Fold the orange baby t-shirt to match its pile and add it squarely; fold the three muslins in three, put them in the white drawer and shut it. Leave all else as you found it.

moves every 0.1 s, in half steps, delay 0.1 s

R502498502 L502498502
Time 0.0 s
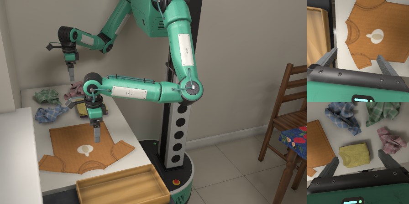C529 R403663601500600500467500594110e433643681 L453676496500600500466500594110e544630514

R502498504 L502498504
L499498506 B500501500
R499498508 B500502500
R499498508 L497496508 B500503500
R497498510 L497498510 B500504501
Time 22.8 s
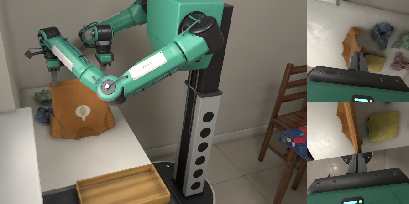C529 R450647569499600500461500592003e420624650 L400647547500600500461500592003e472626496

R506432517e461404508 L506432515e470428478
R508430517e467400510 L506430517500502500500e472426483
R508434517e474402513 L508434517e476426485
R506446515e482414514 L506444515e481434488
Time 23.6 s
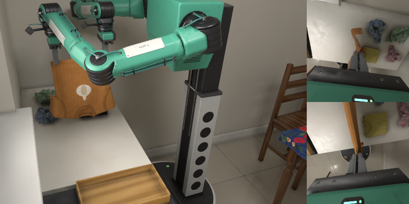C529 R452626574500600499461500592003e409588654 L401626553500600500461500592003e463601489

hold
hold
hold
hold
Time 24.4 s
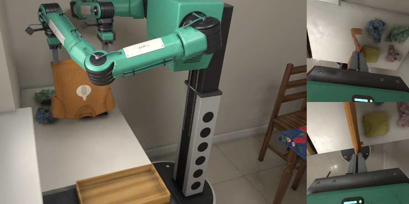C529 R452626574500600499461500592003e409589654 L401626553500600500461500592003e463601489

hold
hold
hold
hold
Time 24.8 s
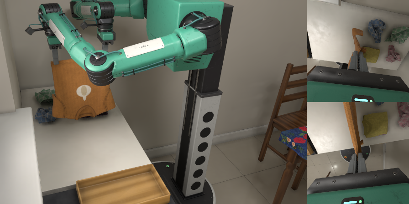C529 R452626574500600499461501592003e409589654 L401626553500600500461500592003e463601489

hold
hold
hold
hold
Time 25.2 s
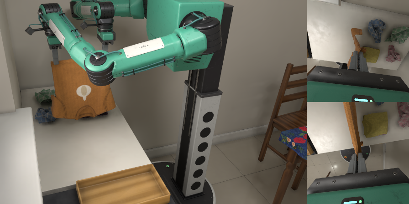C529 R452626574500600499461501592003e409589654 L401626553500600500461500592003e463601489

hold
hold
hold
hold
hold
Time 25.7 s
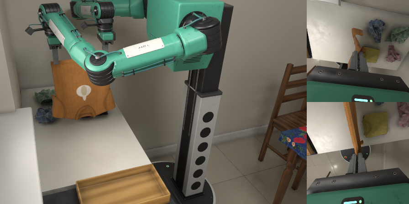C529 R452626574500600499461501592003e409589654 L401626553500600500461500592003e463601489

hold
hold
R502510502 L502508502e498492498
R499524506502498500500 L499522506e496484496
R499538506 L499534506e499482490
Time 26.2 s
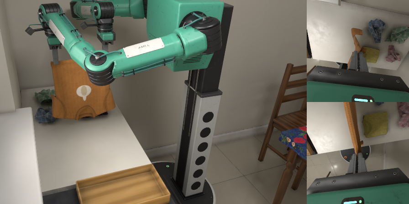C529 R452627575500600499461500592003e409589654 L401627553500600500461500592003e463600489

R500544500 L502540502500498500500e501488488
R508544487 L510542487e508504481
R515538472 L515540474
R521536458 L521536458
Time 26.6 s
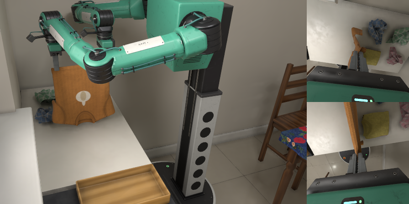C529 R451636575500600500460500592003e410594655 L401635553500600499461501592003e464598486

R524534450 L524534450
R524534452 L524534452
R523534458 L523536458
R521536462 L521536462
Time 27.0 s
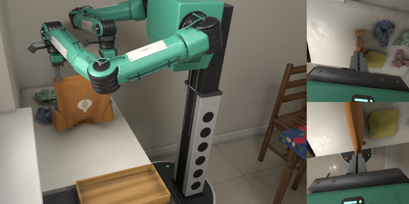C529 R455643565500600501460499592003e410600644 L405643544500600500461500592003e469604478

R519536462 L521536462
R519536462 L519536462
R519536462 L519538462
R521538462 L519536462
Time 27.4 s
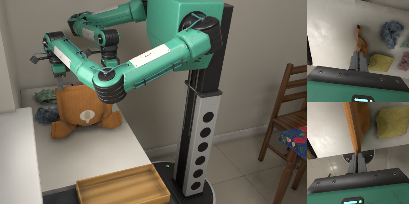C529 R459651557500600501460499592003e411606634 L409651536500600500461500592003e475609471

R520538464 L520538464
R518538464 L518536464e525512473
R518536464 L518536464e525510473
R518536464 L519536462
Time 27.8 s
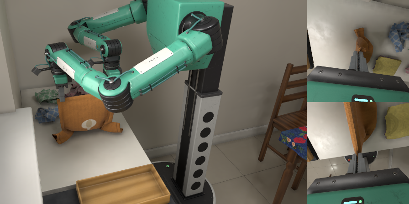C529 R462660549500600501460499592003e413612626 L412660528500600500461500592003e480612464

R518538464 L518538464
R518538464 L518536464
R518538464e514518465 L518538464
R518536464e514516465 L518538464
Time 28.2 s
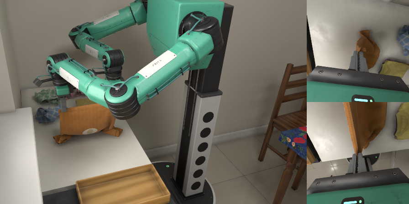C529 R466668541500600501460499592003e417617618 L416668520500600500461500592003e486615459

R518536464e516518466 L518538464
R518538464 L518536464e530522485
R518538464 L518536466e530524487
R518536464 L518538466500500500500
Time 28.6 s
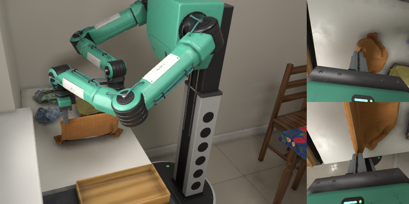C529 R469677533500600501460499592003e420620611 L419676512500600500461500592003e493619455

R518536466 L516538466
R516538466 L518538464
R518538466 L518538466
R518538466 L518538464500500500500
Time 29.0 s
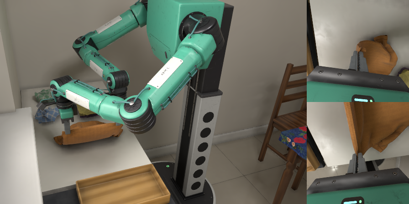C529 R472685525500600501460499592003e425625604 L422685504500600500461500592003e499623451

R518538466 L518538466
R518538466 L516536464
R518536464 L518536466
R518536464e526510467 L518536466
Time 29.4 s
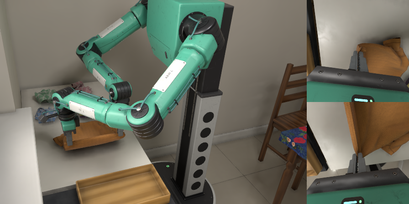C529 R476693518500600501460499592003e431629597 L426693496500600500461500592003e505625448

R518536464498500500500 L518534464
R518536464 L518534464
R518536466 L518534464
R518534466 L516534466
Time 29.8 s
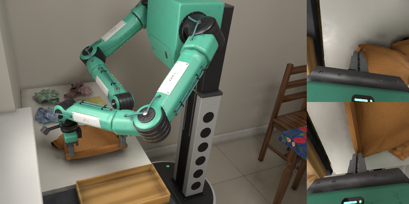C529 R480702510500600501460499592003e437632590 L429701488500600500461500592003e510627446

R516532466 L516532466e515502492
R513526471 L515526472e513500493
R510520479 L510516479e508500497
R507508491 L505508493
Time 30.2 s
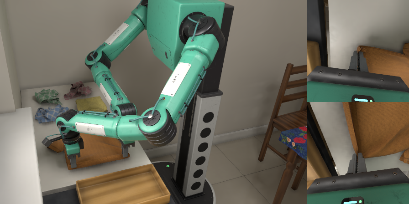C529 R483709502500600501460499592003e444635583 L433708480500600500461500592003e514627444

hold
R502498502 L502500502
hold
hold
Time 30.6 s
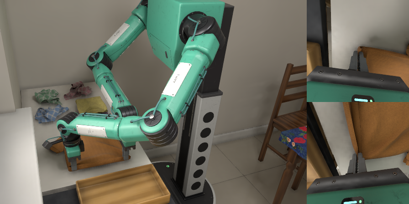C529 R483710501500600500460500592003e445635582 L433709479500600500461500592003e515627444

hold
hold
R500500504 L502498502
hold
hold
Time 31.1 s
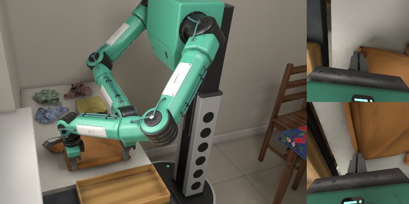C529 R483710501500600500460499592003e445635582 L433709479500600500461500592003e515627444

hold
R504496498500500500519 L504496496500500500520
R507494493500500500524 L505494491500500500525
R510492485 L508492483
R510490479500500500507 L510490481500500500504
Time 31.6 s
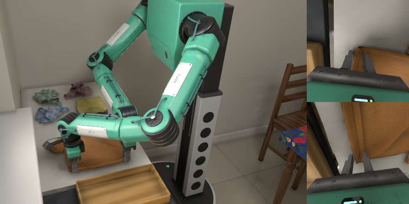C529 R484710500500600501460500592027e446635582 L434709477500600500461500592028e516627443

R508488481 L510488483
R508486487500500500503 L508486487500500500503
R505484491 L505482489
R505480493498500500503 L505478493500500500503
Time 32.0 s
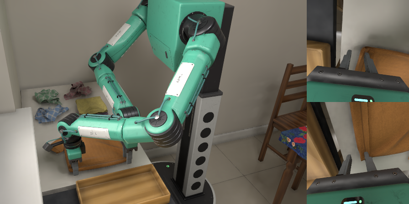C529 R486708496500600501460499592035e448634578 L436707473500600500461500592035e519625441

R505474495 L505474495
R504470496500500502504e493484489 L502472496500500500504
R502468498e493482489 L502468498
R502468498500500500500e493486493 L502468500
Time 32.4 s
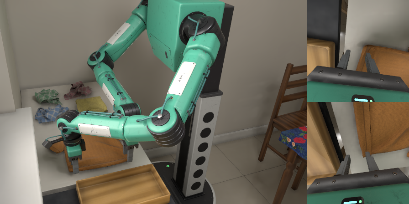C529 R486703494499600500461499592042e448632576 L436702472500600501461499592042e520623439

R502478500 L502478500
hold
hold
hold
hold
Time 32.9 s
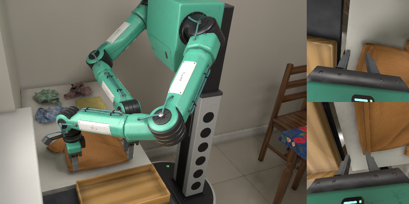C529 R486699494500600500461500592042e446630576 L436698472500600501461500592042e521622437

L502498504
L499498506
L499498506
hold
hold
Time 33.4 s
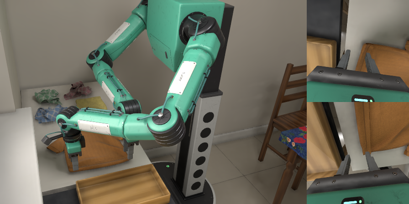C529 R486699494500600500461500592042e447630576 L436698472500600501461500592042e520622438

R498490516500494500500 L506488503498506500500
R496480532500486500500 L510478503498514500500
R492468549500476500500 L514468504500524500500
R491460559500472500500 L517462506500530500500
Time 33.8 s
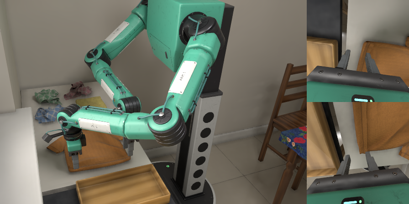C529 R486697498500600500454500589042e444630578 L437696472500600500467500594042e521621437

R489458563500468500500 L521460507500532500500e510474483
R489460563500468500500 L523462507500534500500e510472483
R487466559500468500500 L521466507500534500500
R487472557500468500500 L523472509500532500500
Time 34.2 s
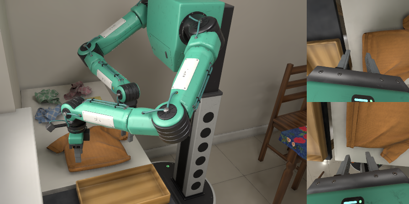C529 R483688510500600500435500576042e434626586 L441688473500600500491500600042e523616433

R486476555502468500500e462472534 L523476509500532500500
R484480552502468500500e464470532 L523480511500532500500
R482482550500468500500 L525482511500532500500
R484484550500468500500 L525482511500532500500
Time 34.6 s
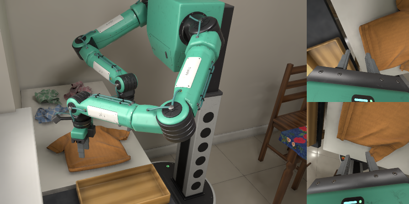C529 R480683521500600500419500559042e426620594 L446684475500600500514500599042e526612431

R484484550502466500500 L527482511500534500500
R484484550502466500500 L527484511500534500500
R482484548500468500500 L527484513500532500500
R482486548500468500500 L527484513500532500500
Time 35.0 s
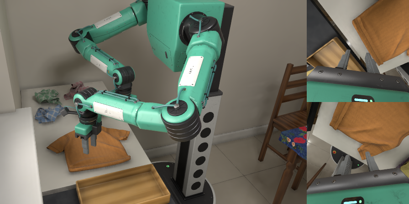C529 R477680531500600500407500537042e420615602 L452681477500600500538501592042e530610429

R483488546502468500500 L527486513500532500500
R485488545502468500500 L529486513500532500500
R483488544500466500500 L529488513500534500500
R483488544500466500500 L530488516500534498500
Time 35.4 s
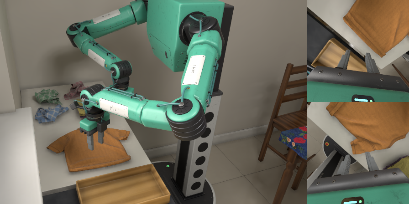C529 R473678540500600500401500514042e416610610 L457678479499600500559501581042e533608427

R483490544500468500500e482468536 L530490518500532498500
R483492542500468500500 L530490518500532500500
R481492540500468500500 L530492518500532500500
R483494538502468500500 L532492518500532500500e507488495
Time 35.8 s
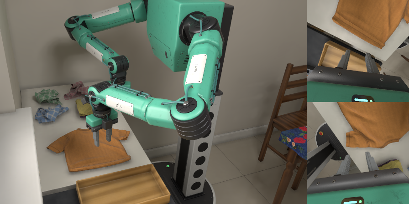C529 R469676549500600500401500490042e412604618 L463676482500600500577501564042e536606426

R483494538502466500500 L532494518500534500500
R482496536500468500500 L532494518500532500500
R487498529500474500500 L526496517500526500500
R491498521500482500500 L518498514500518500500
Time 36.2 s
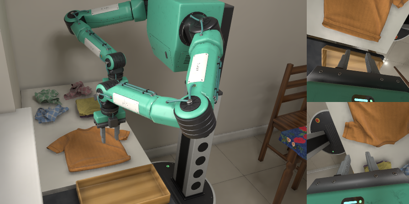C529 R465675556500600500406500467042e410599625 L470675485500600499589501545042e538604425

R495498511500490500500 L511498507500510500500
hold
L502498502
hold
R500500500500500500505 L500500504500500500507
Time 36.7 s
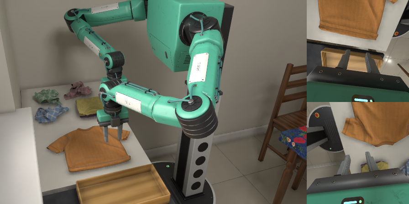C529 R464675558500600500408500461042e409598628 L472675486500600499592501539042e539604424

R492504483 L493504505
R480508463500500500510 L487512509500500500513
R467518442 L479522512
R456528428500500500510 L472532515500500500513
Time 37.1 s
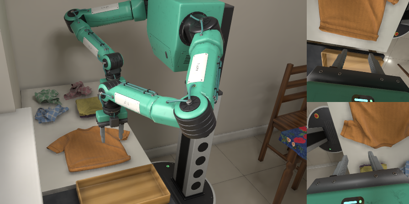C529 R462676554500600500408500461057e409598626 L470677487500600500592500539062e537605425

R456536426 L470538517
R460540433500500500510e512514453 L474540517500500500514
R465546442 L476544515
R466550448498500502508 L476546515500500500512
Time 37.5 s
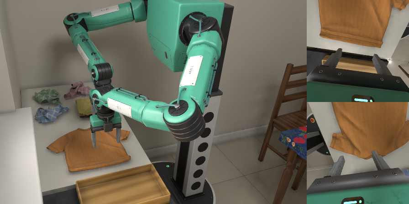C529 R453684539500600501408501461077e411601616 L464685490500600500592500539089e531610428

R469554456 L476548513
R470558462498500500503 L478550514500500500506
R475566471 L479556512
R479570475 L483558510500500500503e477524522
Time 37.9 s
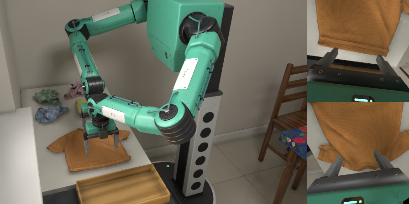C529 R446695529500600501408501461088e415607609 L459695492500600500592500539107e526616432

R484564484 L487550509
R491548491 L491534507
R496526500 L498518504
R500506502500500502503 L500504502
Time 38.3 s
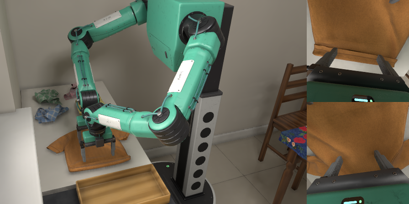C529 R442709525501600501408501461088e419615605 L455706494501600500592499539110e522621436

R502498502
hold
hold
hold
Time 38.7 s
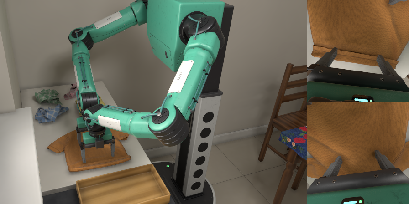C529 R442710525500600501408500461091e419615605 L455707494501600500592499539110e522621437

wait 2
R502500502
R502504502
R502506502
R500506502
R500504502
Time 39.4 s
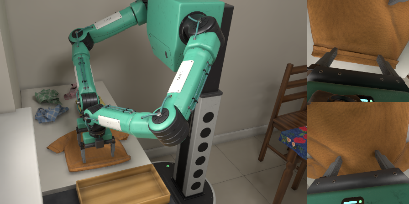C529 R442711525500600501408500461091e420616605 L455707494501600500592499539110e522621437

R502504502
R502506502500500500497
R502506502500500500508
hold
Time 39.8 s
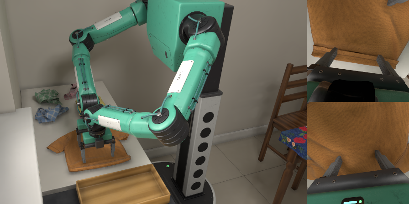C529 R442712525500600501408500461088e420617605 L455707494501600500592499539110e522621437

hold
hold
hold
R502504504 L502506502
L502518502
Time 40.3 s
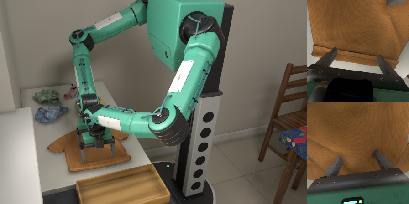C529 R442712525500600501408500461089e420617604 L455707494501600500592499539110e522621437

L500520502
L500510502
L502504502
hold
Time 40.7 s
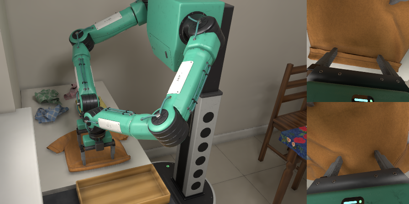C529 R442712525500600501408500461089e420617605 L455710494501600500592499539110e522623438

hold
L500500502
L502502498
L505502491
L510500483
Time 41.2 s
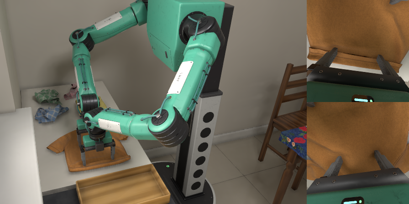C529 R442712525500600501408500461089e420617605 L455711494500600500592500539110e522623438

L510500481
L510500483
L508500483
L510500483
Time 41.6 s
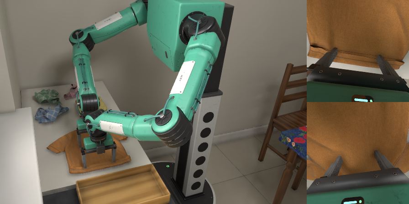C529 R442712525500600501408500461089e420617605 L457711490500600500592500539110e525622436

L510500483
L510500481
L508500481
L508500483
